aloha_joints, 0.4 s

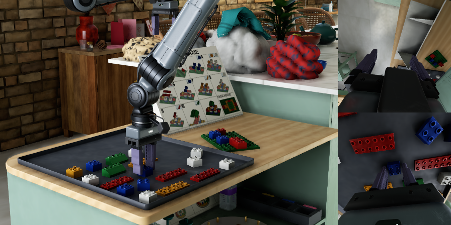R joints 13 52 -123 88 15 -35 8, -32 -335 26, 0 0 -100, -100 -5 0, 40. L joints 23 -6 -13 82 1 -105 13, 546 118 326, 0 0 -100, 0 -100 0, 94. Torso joints 683. Base. Camera -1076 -1389 540, 72 66 -24, 68 -74 0
[0.405, -0.097, -0.235, 1.425, 0.020, -1.841, 0.235, 1.00, 0.232, 0.905, -2.139, 1.545, 0.268, -0.616, 0.140, 0.43, 0.683, 0.000, 0.000, 0.000]

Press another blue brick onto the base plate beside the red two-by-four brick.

[0.405, -0.097, -0.235, 1.425, 0.020, -1.841, 0.235, 1.00, 0.233, 0.910, -2.140, 1.553, 0.270, -0.619, 0.137, 0.22, 0.683, 0.000, 0.000, 0.000]
